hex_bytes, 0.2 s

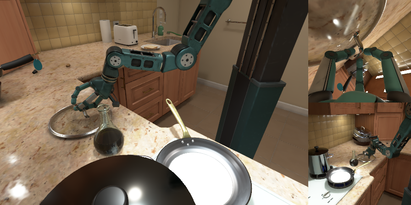R -297 356 571, -78 52 -36, -33 -82 -47, 25, tips 0 -22 152, 18 10 152, -18 10 152. Camera 415, 0 51 86, 100 0 0

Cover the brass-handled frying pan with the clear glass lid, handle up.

800800800800800800DC48008377FD7C47DA7FB82C7E9801
